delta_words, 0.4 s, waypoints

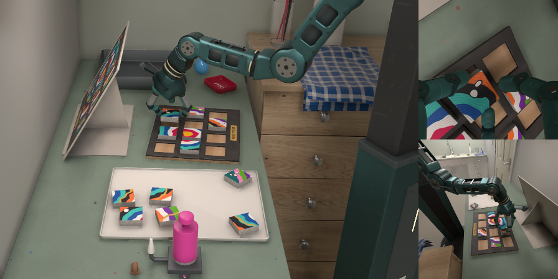R -75 791 1567, 2 88 47, 89 -23 40, 47, tips 0 -35 153, 20 12 149, -32 18 152. Base. Camera 850, 2 50 87, 100 -5 0

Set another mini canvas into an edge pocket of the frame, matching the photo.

R left 1 down 15 ccw 1 close 15t500510497i500500500m513493496 B500500500
